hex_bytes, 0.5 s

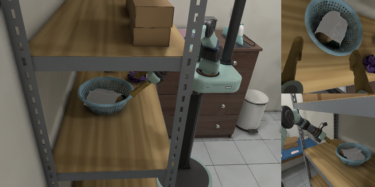R -2 515 889, -71 67 23, 12 -20 97, 100. Camera 673, 2 53 85, 100 -4 0

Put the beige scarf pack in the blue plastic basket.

done
